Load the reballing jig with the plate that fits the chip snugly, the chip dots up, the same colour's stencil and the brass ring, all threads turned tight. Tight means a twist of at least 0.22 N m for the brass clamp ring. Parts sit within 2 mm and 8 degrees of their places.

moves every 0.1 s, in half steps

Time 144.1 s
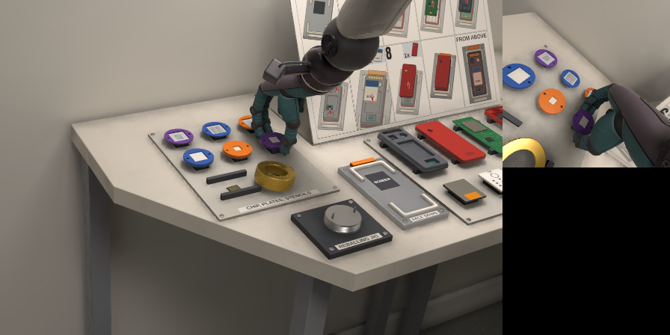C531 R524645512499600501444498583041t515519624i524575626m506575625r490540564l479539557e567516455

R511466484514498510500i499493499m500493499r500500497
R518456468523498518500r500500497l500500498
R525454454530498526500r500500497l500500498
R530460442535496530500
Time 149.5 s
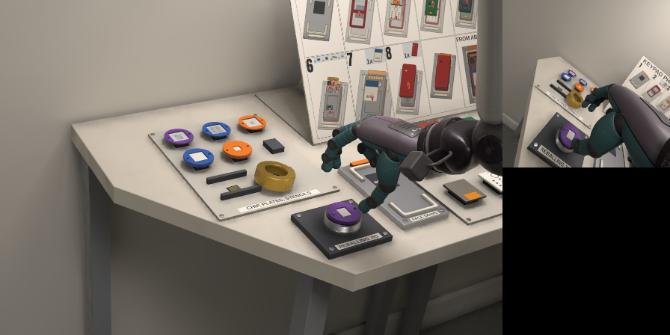C531 R546631461472592526442462572057t515511624i524583626m507583626r490540566l478539559e566510449

hold
hold
Rt505502501i500504500
Rt530518499i501519497m500511501r500499505l501500501
Rt550541486i502537489m499534499r498509535l500499513
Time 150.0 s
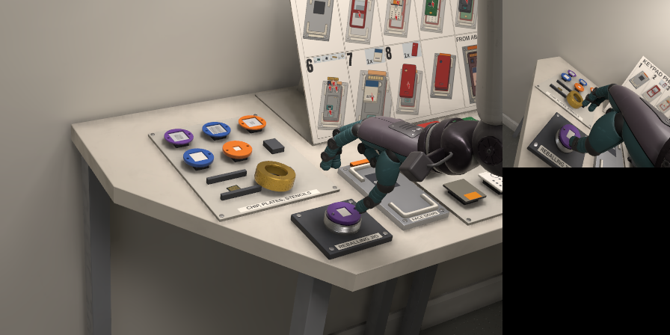C531 R546631461472592526442462572058t526515626i524590625m507586626r490540567l479539560e566510449

R502498499t547562468i502545480m499553488r494552553l493522540
Rt517568456i501535480m498552478r492596528l482565536
Rt488554463m498533479r493586498l479577511
Rt484528480i500509491m499513489r500546482l488557485
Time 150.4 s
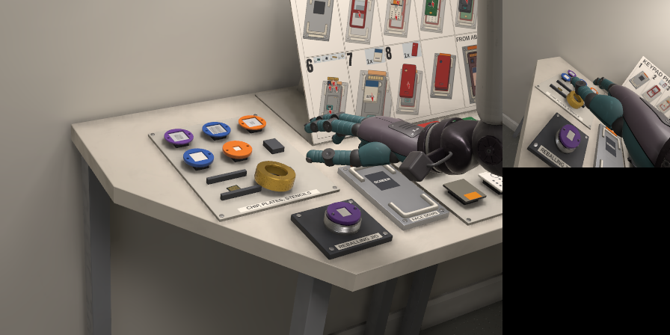C531 R546631461472592526442462572035t569593581i526637603m505648607r482627612l462598602e566510449

Rt491508496i499501499m500502498r501512491l497522486
Rt498493506i494479517m499482513r502495504l500505496
Rt494479512i491444528m499429519r502457516l503479513
Rt483466511i492421520m501401485r505414497l510442512
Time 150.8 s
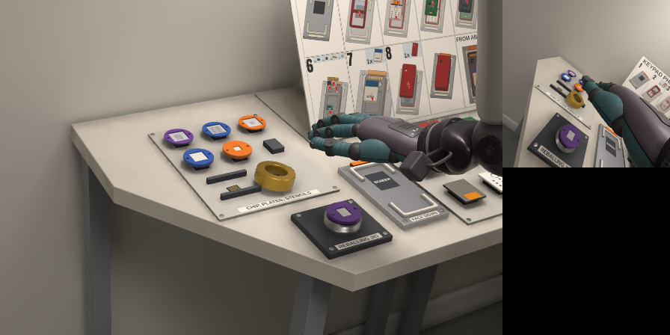C531 R546631461472592526442462572010t556593584i520615620m503621622r484623614l460614594e566510449

Rt471458501i498433505m503422457r506417460l517425480
Rt473465493i501464497m502468458r505453451l514447458
Rt481477493l510482463
Rt492491497i500496499m500498493
